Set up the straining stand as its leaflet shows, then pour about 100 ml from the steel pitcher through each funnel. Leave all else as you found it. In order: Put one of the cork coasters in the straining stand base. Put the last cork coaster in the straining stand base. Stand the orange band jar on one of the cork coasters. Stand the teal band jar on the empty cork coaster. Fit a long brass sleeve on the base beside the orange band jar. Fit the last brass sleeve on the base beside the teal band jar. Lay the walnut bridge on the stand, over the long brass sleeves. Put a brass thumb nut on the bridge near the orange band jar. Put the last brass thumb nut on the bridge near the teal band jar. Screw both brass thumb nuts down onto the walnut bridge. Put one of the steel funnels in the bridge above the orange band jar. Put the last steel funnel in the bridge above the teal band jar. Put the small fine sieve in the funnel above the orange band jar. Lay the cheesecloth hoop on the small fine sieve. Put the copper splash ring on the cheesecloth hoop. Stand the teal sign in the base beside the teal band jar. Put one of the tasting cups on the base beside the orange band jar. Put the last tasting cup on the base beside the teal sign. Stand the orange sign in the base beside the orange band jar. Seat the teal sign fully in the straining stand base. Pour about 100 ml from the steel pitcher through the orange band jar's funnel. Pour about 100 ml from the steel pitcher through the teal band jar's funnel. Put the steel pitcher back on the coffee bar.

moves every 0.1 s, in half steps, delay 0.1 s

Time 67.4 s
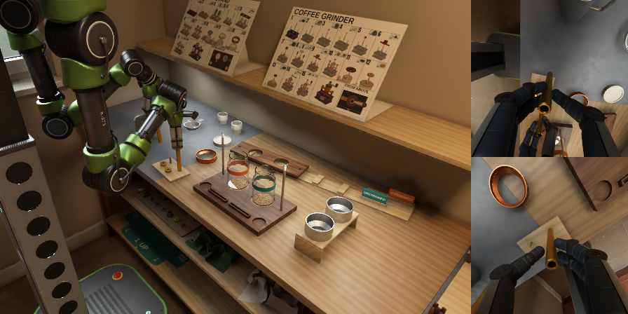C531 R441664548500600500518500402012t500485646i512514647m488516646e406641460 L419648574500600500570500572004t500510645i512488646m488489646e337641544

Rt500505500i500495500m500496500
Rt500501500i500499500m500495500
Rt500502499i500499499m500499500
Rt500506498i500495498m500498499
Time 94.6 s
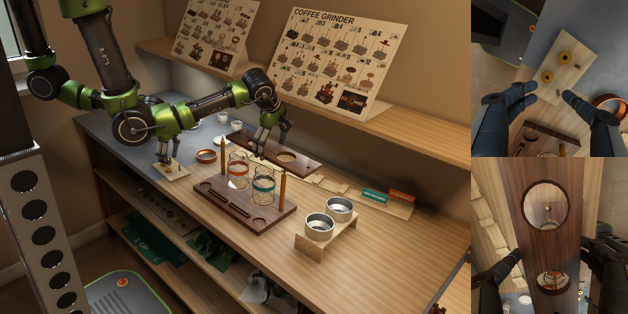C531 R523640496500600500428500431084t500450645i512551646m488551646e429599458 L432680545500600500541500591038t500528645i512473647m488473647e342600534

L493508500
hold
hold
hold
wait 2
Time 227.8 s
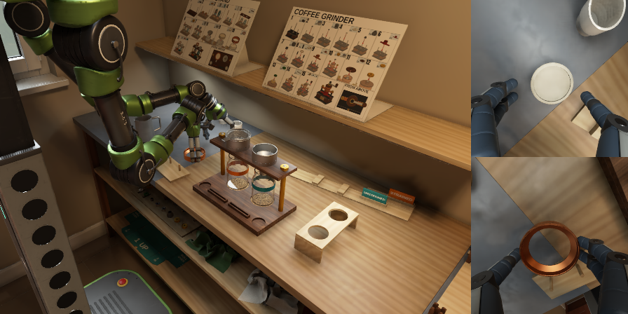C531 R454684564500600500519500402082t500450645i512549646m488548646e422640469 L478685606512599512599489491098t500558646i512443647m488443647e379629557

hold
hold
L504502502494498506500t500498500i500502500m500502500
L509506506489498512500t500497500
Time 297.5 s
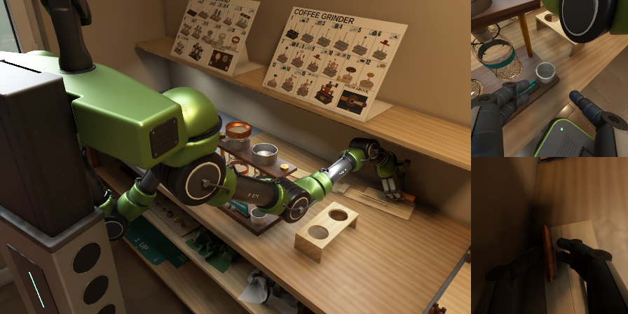C531 R639687503552582476438516423024t500479646i512520646m488520646e531653449 L494666467571571500499501400062t500540646i512461646m488461646e398689467

hold
hold
Rt500505500i500496500m500497500
Rm500496500
Rt500505500i500495500m500496500
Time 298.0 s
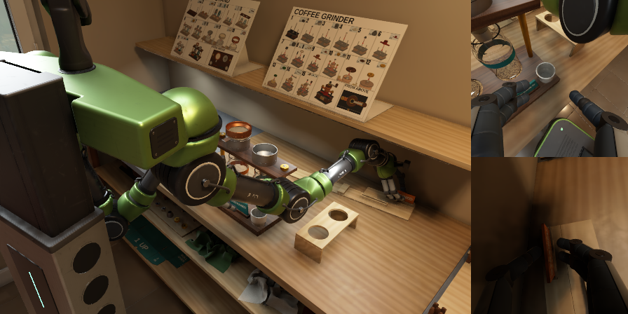C531 R639687503552582476438516423020t500481646i512518646m488518646e531653449 L494666467571571500499501400062t500540646i512461646m488461646e398689467

Rt500505500i500495500m500496500
Rt500505500i500495500m500496500
Rt500505500i500495500m500496500
Rt500505500i500495500m500496500
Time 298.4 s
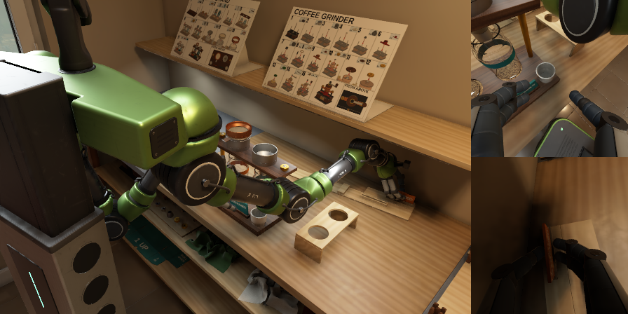C531 R639687503552582476438516423009t500487646i512513646m488514646e531653449 L494666467571571500499501400062t500540646i512461646m488461646e398689467

Rt500505500i500495500m500496500
Rt500505500i500495500m500496500
Rt500500499i500500499m500495500
Rt500512494i500491496m500492497
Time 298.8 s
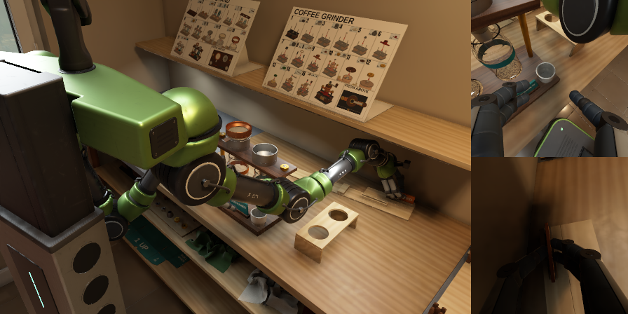C531 R639687503552582476438516423002t500490646i512509647m488510647e531653449 L494666467571571500499501400062t500540646i512461646m488461646e398689467

Rt500523487i500483491m500484492
R497496499t500530480i500476487m500478487
R497488499t500529481
R497480499t500528482
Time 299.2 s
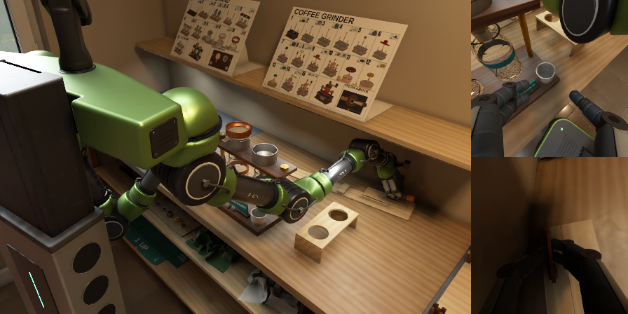C531 R639687503552582476438516423000t500493644i512509646m488509646e531653449 L494666467571571500499501400062t500540646i512461646m488461646e398689467

R497470499
R496466498
R495466489502498499500
R493472474504494500500
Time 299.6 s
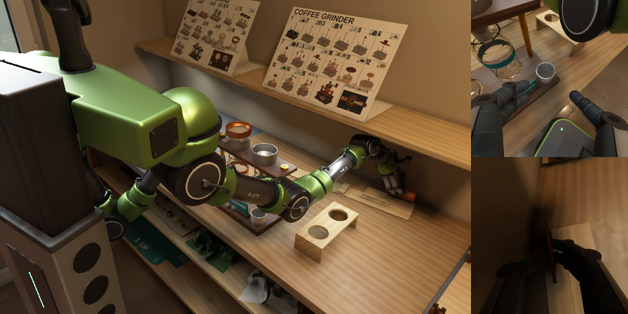C531 R639682502552582476439517423000t500493644i512509646m488509646e531653449 L494666467571571500499501400062t500540646i512461646m488461646e398689467

R485484443507486500500
R475492414512480500500
R464500385515474497500
R456504369518470495500
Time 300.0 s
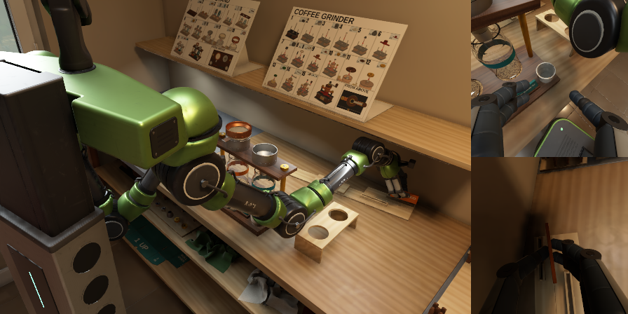C531 R636680490554583487447522418000t500493644i512509646m488509646e527665438 L494666467571571500499501400062t500540646i512461646m488461646e398689467

R449504359517470494500
R444504358516472492500
R436502360513476494500
R429500365510480493500t500527483i500476487m500478488
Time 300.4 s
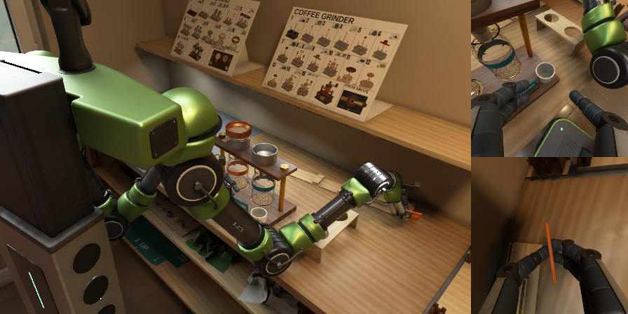C531 R628681469558581503461531413000t500493644i512509646m488509646e518676424 L494666467571571500499501400062t500540646i512461646m488461646e398689468

R420494373508488495500
R411490384
R401480409498508501500
R395474437487522506500
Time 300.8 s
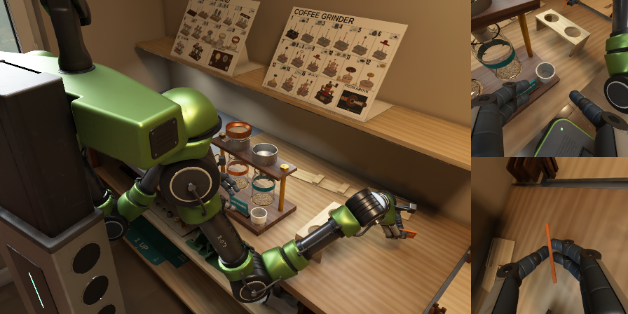C531 R612679446560579511468536413000t500493644i512509646m488509646e501686409 L494666467571571500499501400062t500540646i512461646m488461646e398689468

R404470477476534511500
R420470504469542515500
R435472506467540515500
R446476494468534513500
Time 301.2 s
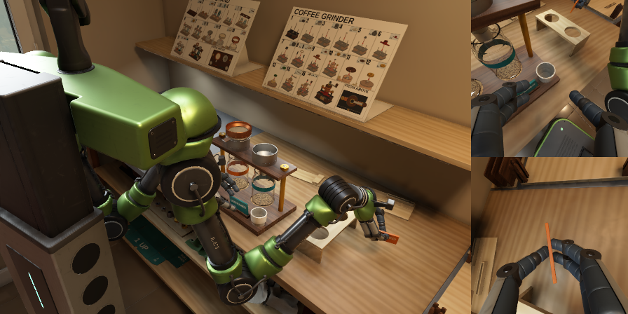C531 R598675443554583486448520417000t500493644i512509646m488509646e497687412 L494666467571571500499501400062t500540646i512461646m488461646e398689468

R456484481475522509500
R469490477
R482494483
hold
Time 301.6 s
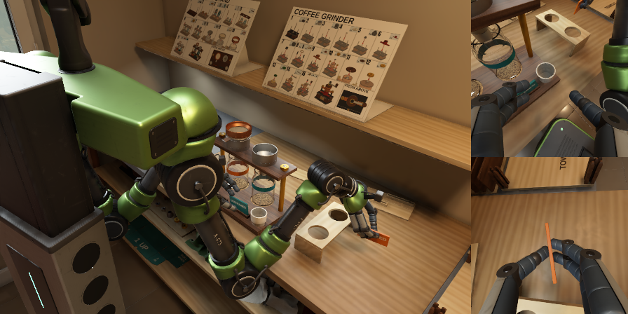C531 R592673439549582472440509421000t500493644i512509646m488509646e497687414 L494666467571571500499501400062t500540646i512461646m488461646e398689468

R496498498
hold
Rt500526484m500477487
hold
R497490499e503492501 L497490499e500492500
R497476499e503478501 L497478499e500478500
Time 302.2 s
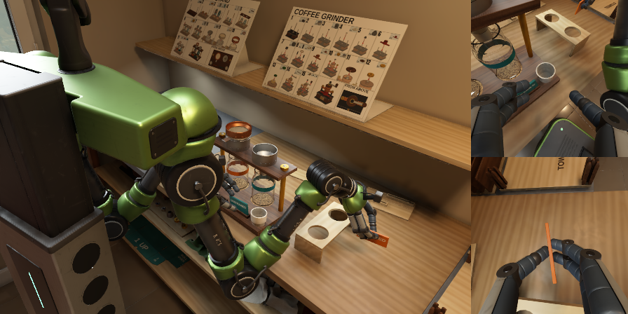C531 R591673439549583472440508421000t500493644i512508646m488509646e496687414 L494666467571571500499501400062t500540646i512461646m488461646e398689468

R497458499e503462501 L497460499e500462500
R497444499e507450503 L497446499e504452502
R497436499e509446503 L496436498e509446503
R497438499e508446505 L497440499e508446502
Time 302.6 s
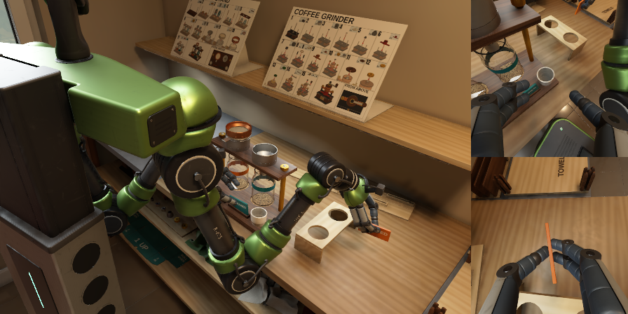C531 R591666439549583472440509421000t500493644i512508646m488509646e497682414 L494659467571571500499501400062t500540646i512461646m488461646e398684468

R497444499e504448502 L497444499e503448501
R497448499e501448502 L497450499e500448500
R497446499e501448502 L497448499e500448500
R497448499e500448500 L497450499e497448499
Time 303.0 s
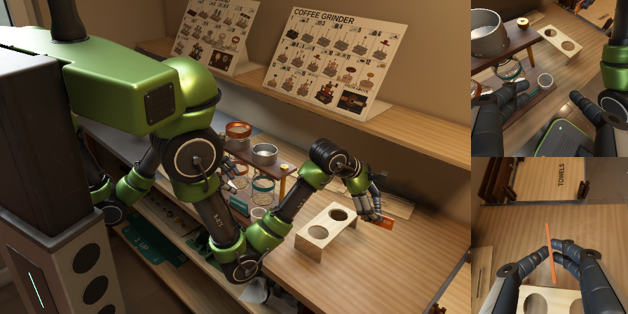C531 R591655439549583472440508421000t500493644i512508646m488509646e498671415 L494648467571571500499501400062t500540646i512461646m488461646e399673468

R497446499e501448502 L497448499e500448500
R497450499e500448500 L497450499e500450500
R497450499e500450500 L497450499e500450500
R497458499e493452497 L497458499e492452498
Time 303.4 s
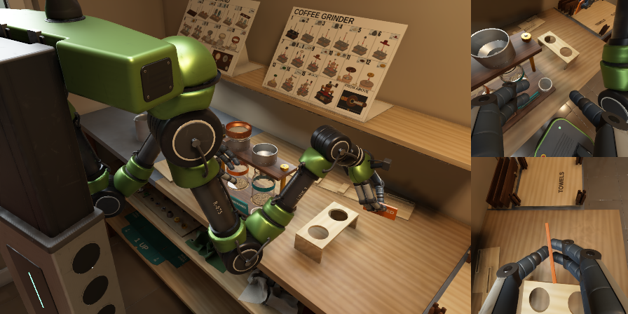C531 R591647439549583472440509421000t500493644i512508646m488509646e498664415 L494641467571571500499501400062t500540646i512461646m488461646e399666468

R497472499e493464497 L497472499e489464498
hold
hold
L497498499
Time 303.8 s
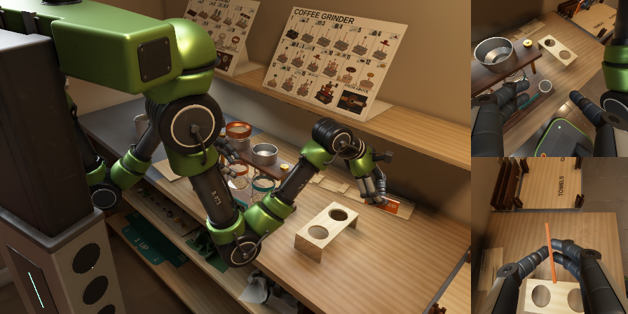C531 R591643439549583472440508421000t500493644i512508646m488509646e496657414 L494636467571571500499501400062t500540646i512461646m488461646e398659467

hold
hold
hold
B500502500
B500508498
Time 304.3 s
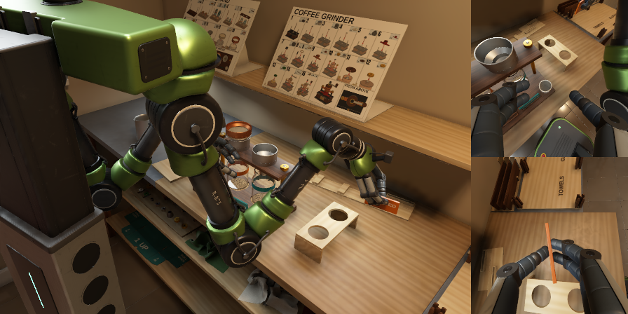C531 R591643439549583472440509421000t500493644i512508646m488509646e496657414 L494636467571571500499501400062t500540646i512461646m488461646e398659468

B500516496
B500524494
B500531492
B500538490
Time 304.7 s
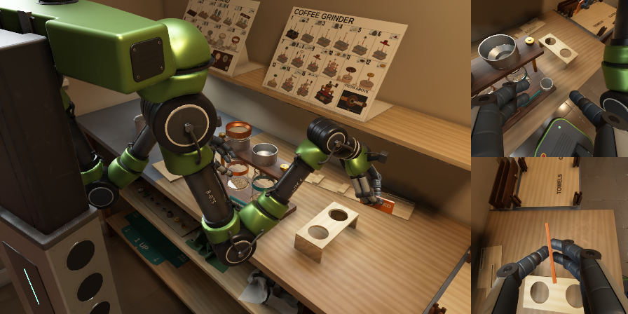C531 R586643440548583471439509422000t500493644i512508646m488509646e488657418 L489636470570571499497501400062t500540646i512461646m488461646e391659473

Rt500525485i500475486 B500544489
B500550487
B500556486
B501561484
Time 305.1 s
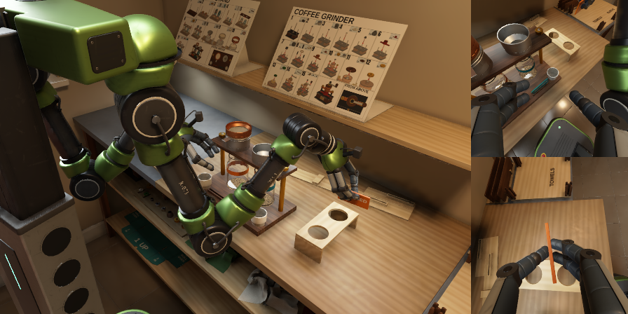C531 R570643445547583469436509424000t500493644i512508646m488509646e471657426 L474636478570571496494501400062t500540646i512461646m488461646e375659485

R496496500 B501565483
B501568482
B500571482
B500573482
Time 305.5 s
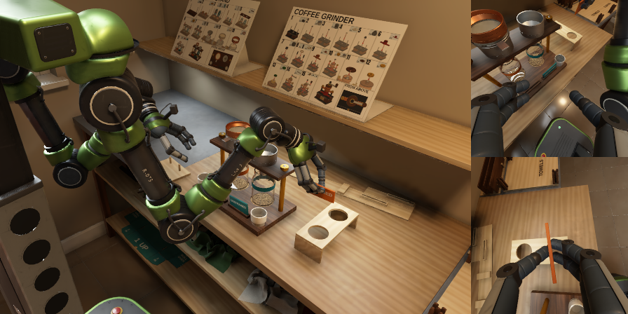C531 R551643451546583467433509427000t500493644i512508646m488509646e454657436 L456636489570571493489501401062t500540646i512461646m488461646e361659498

B501573481
B501573481
B501572482
B500571482
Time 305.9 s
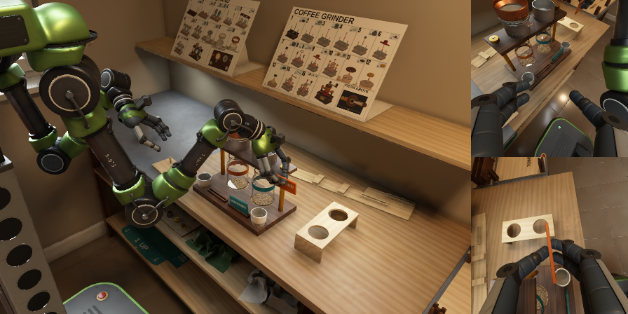C531 R524643462544583465428509431000t500493644i512508646m488509646e423657454 L432636505570571489483501401062t500540646i512461646m488461646e334659523

Rm500476486 B501568482
B500565483
B500561485
B500556486
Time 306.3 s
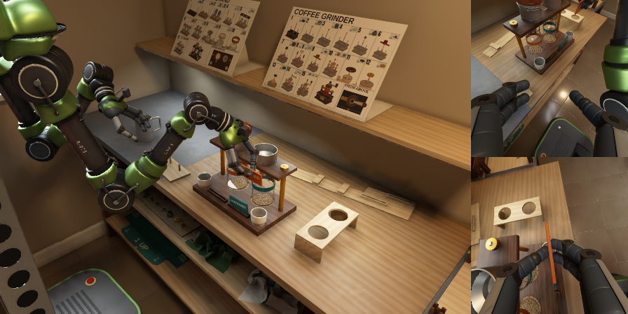C531 R502643472542582462425509435000t500493644i512508646m488509646e401657469 L412636520569571485478501402062t500540646i512461646m488461646e316659542

B501551487
B500545488
B500538490
B500531492
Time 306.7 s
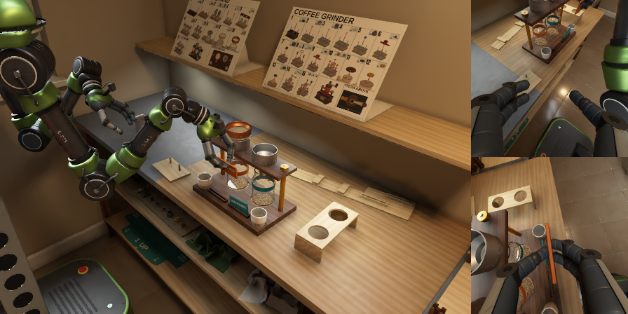C531 R486643481541582461422509438000t500493644i512508646m488509646e387657480 L398636532569571483475501403062t500540646i512461646m488461646e304659556

B500523494
B500516496
B500508498
hold
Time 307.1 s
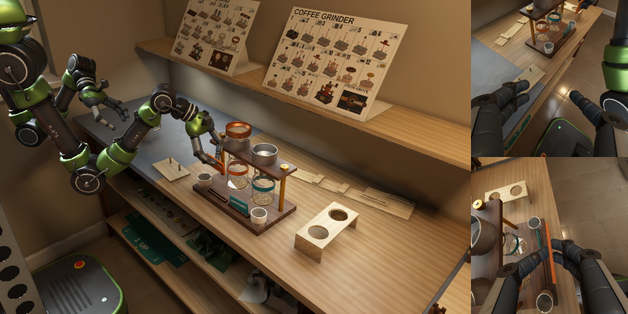C531 R479643485540582460421509439000t500493644i512508646m488509646e382657485 L393636537568571482473501404062t500540646i512461646m488461646e300659562

hold
R499512503
R496524512499500503500
R487550525496498505500
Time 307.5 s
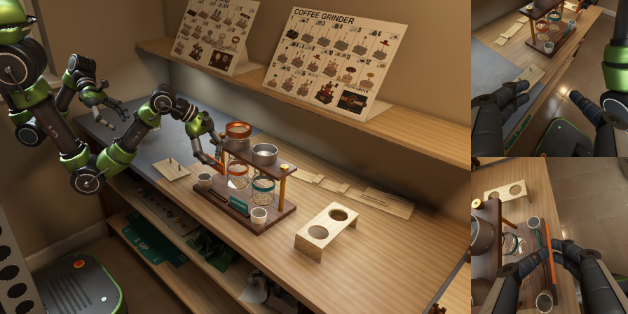C531 R480644484540583460421508439000t500493644i512508646m488509646e381658485 L393636536568571482473501404062t500540646i512461646m488461646e300659562

R481574536494498509500
R476602547490496511500
R476618556490496514500
R490616559492496513500
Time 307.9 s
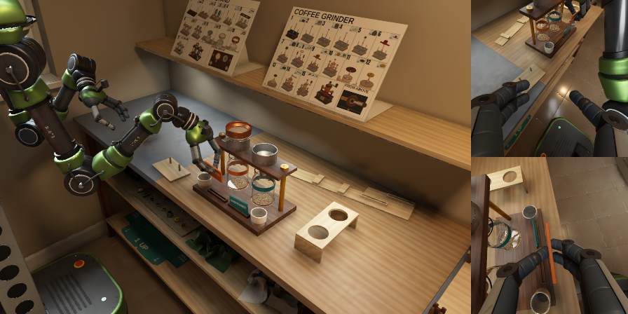C531 R477658491536583457422501438000t500493644i512508646m488509646e373660485 L393636537568571482473501404062t500540646i512461646m488461646e300659562

R508598557492498510500
R515570545494498506500
R511546531496498505500t500525486
R504524517
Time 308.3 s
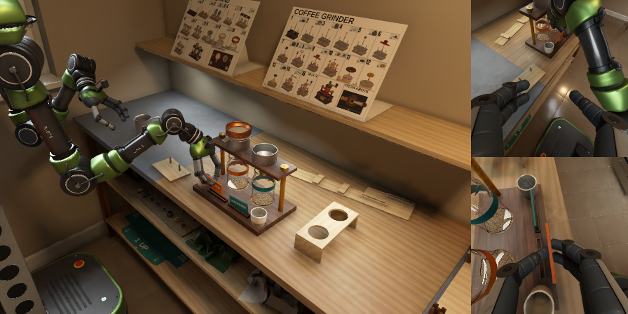C531 R478674500531583453423494437000t500493644i512508646m488509646e372660486 L393636537568571482473501404062t500540646i512461646m488461646e300659562

hold
hold
hold
hold
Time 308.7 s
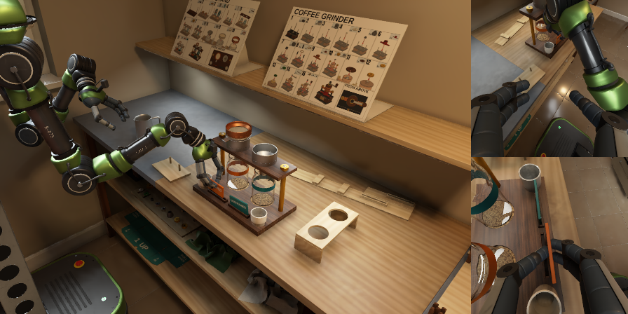C531 R479677501531583453423493436000t500493645i512508646m488509646e372659487 L393636537568571482473501404062t500540646i512461646m488461646e300659562

hold
R498500501497500495500
R500502504493498493500
R500504507491498489500
R501506509488498489500
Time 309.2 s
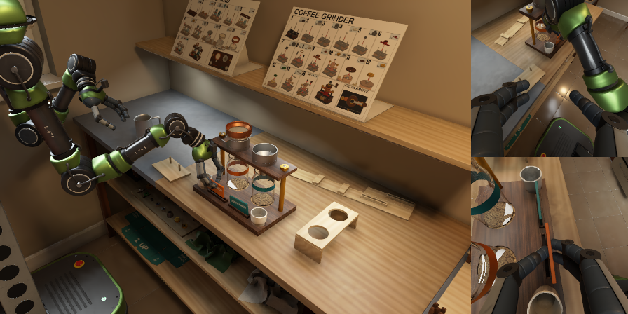C531 R479677502534580451423493436000t500493645i512508646m488509646e371660487 L393636537568571482473501404062t500540646i512461646m488461646e300659562

R501508509487500487500
R502506511487500487500
R500506507491500489500
R499508506493498493500
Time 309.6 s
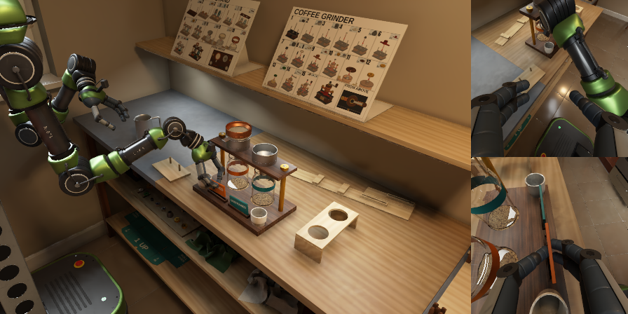C531 R480678503539574446423494436000t500493645i512508646m488509646e369660487 L393636537568571482473501404062t500540646i512461646m488461646e300659562

R497508502
R497508502
R495508503500500500500
R495506503504500502500
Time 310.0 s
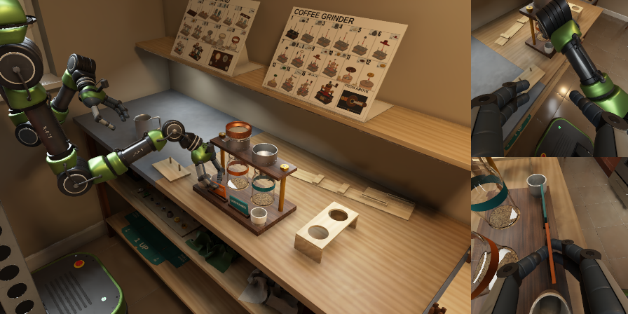C531 R480680504541572445423494436000t500493645i512508646m488509645e368660486 L393636537568571482473501404062t500540646i512461646m488461646e300659562

R497506502506500506500
R499504498511500510500
R502504496512500511500
R503504493512500511500
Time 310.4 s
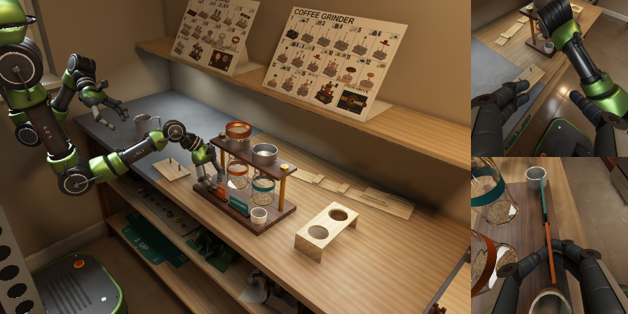C531 R480682504538577448424494436000t500493645i512508646m488509645e369660487 L393636537568571482473501404062t500540646i512461646m488461646e300659562

R501504494
R501504497505500504500
hold
hold
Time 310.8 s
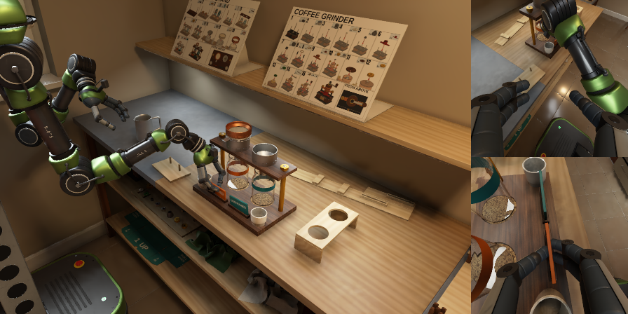C531 R480683503535580451424494435000t500493645i512508646m488509645e371660487 L393636537568571482473501404062t500540646i512461646m488461646e300659562

hold
Rt500519490i500481490m500481490
Rt500507497i500493497m500493497
Rt500499500i500501500m500501500
Rt500498500i500502500m500502500
Rt500497500i500503500m500503500
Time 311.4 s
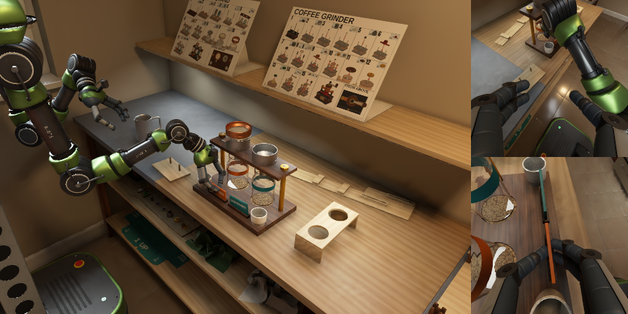C531 R480683503535580451424494435002t500491645i512510646m488510646e371660487 L393636537568571482473501404062t500540646i512461646m488461646e300659562

Rt500496500i500504500m500504500
Rt500491500i500507500m500508500
Rm500505500
Rt500495500
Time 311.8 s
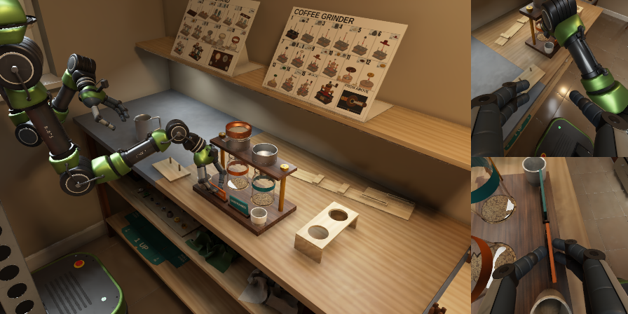C531 R480683503535580451424494435014t500484645i512515646m488516646e371660487 L393636537568571482473501404062t500540646i512461646m488461646e300659562

hold
hold
hold
hold
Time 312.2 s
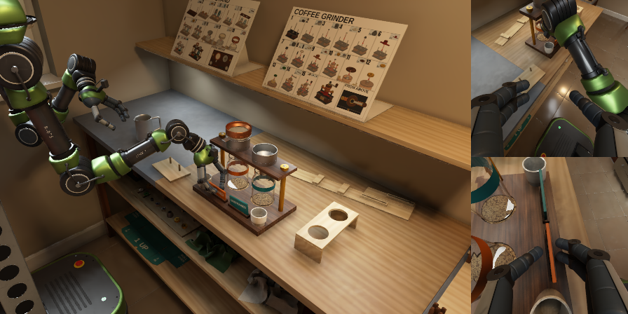C531 R480683503535580451424494435019t500481645i512518646m488517646e371660487 L393636537568571482473501404062t500540646i512461646m488461646e300659562

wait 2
R503494493
R507490486m500501501
R519484474
R528480463
R540482451
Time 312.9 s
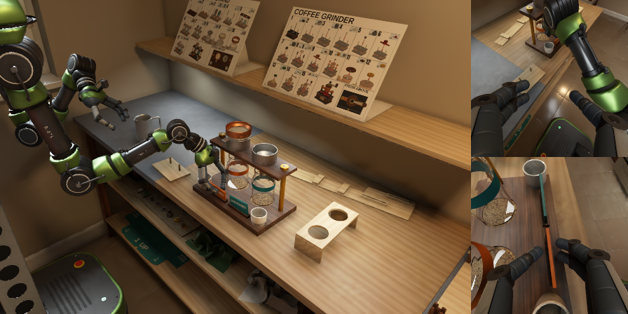C531 R482681501535580451424494435020t500481645i512518646m488518647e373659487 L393636537568571482473501404062t500540646i512461646m488461646e300659562

R546488446
R550494444
R546498446
R541502452
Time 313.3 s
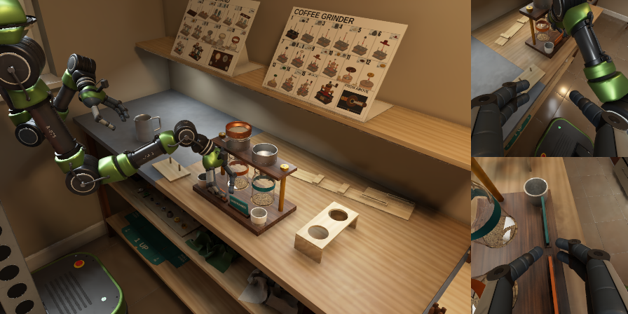C531 R490680493534580451424494435020t500481645i512518646m488518647e377658486 L393636537568571482473501404062t500540646i512461646m488461646e300659562

R534506461
R526508471
R519508481500500500500
R510504489
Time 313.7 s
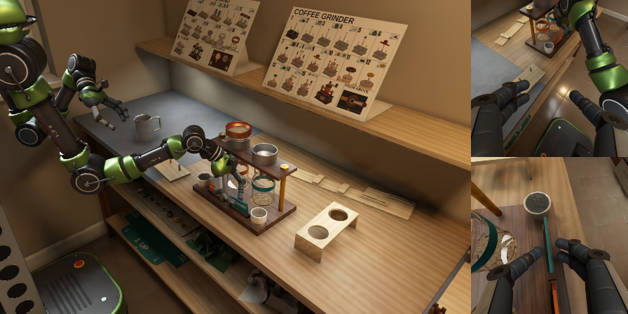C531 R497681485534580451424494435020t500481645i512518646m488518647e382657485 L393636537568571482473501404062t500540646i512461646m488461646e300659562

hold
R499498498
R497498499
hold
Rt500504500i500496500m500495500
